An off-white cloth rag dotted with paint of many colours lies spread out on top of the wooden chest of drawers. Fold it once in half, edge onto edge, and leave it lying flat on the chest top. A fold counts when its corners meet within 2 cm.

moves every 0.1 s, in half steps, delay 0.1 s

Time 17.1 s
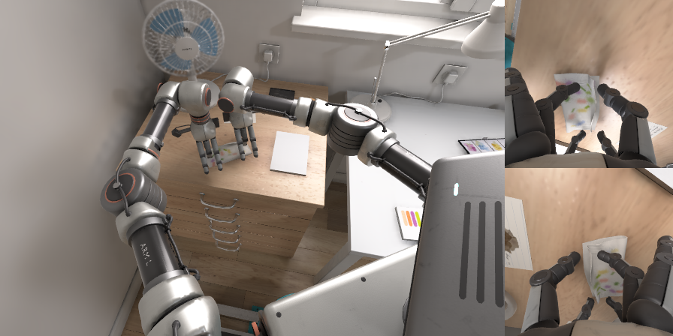C556 R494677407500600500530500405029t500476645i523601631m500523646r477601631e564615358 L464677394500600499470501595030t500524645i523401633m500477646r477399631e443620315

R493512523 L490512529508500501500i500498498
R494512513 L494510517504500501500r500498498
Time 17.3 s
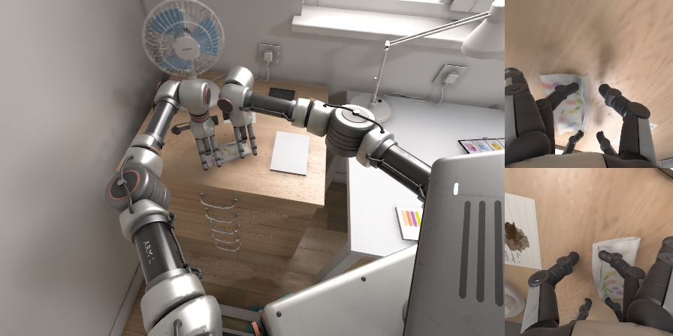C556 R493678411499600503530503405029t500475645i523602629m500523646r477602629e561615356 L463679399499600503470497595030t500525645i523402633m500477646r477401633e445620316

R497508506502500500500 L497506508
R500500502 L500500502i500498498r500498498
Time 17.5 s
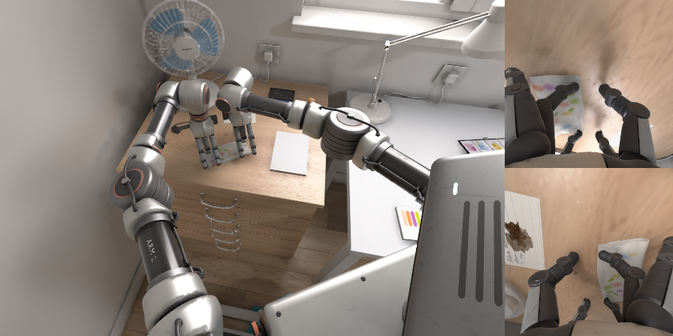C556 R493680412499600503530504405030t500475645i523602629m500523646r477602629e559615355 L462680400499600504470496595030t500525645i523403634m500477646r477402633e446620316

R500486502 L502488500
R500472498 L500472498r500498498
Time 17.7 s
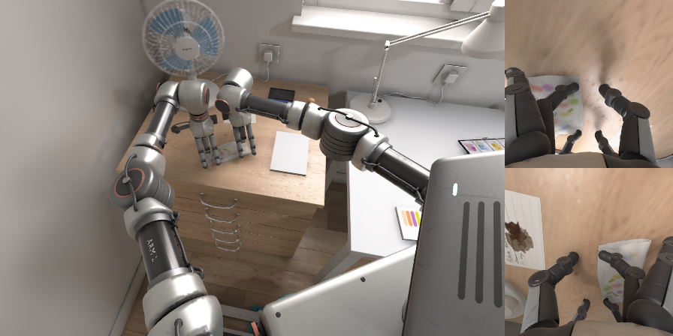C556 R493678412499600504530504405030t500475645i523602629m500523646r477602629e560615355 L463679400499600504470496595030t500525645i523404635m500477646r477403634e446619316

R504448484e542472534 L504448484i500496497
R512430471e561464545 L510428469
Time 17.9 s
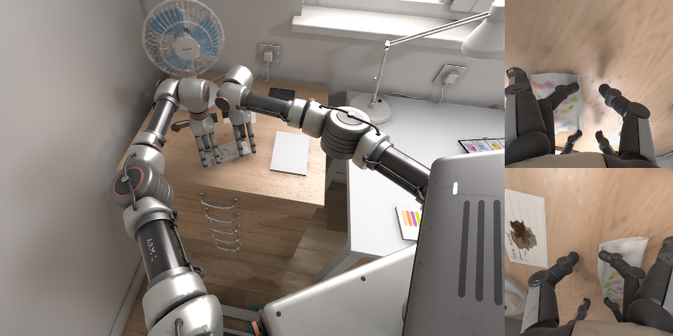C556 R493673411499600504530505405030t500475645i523603629m500523647r477602629e564612359 L463673399499600504470496595030t500525645i523405635m500477646r477404635e444617315

R516420458e567462539 L514420457
R517420450e558464532 L515422452i500496496r500495496
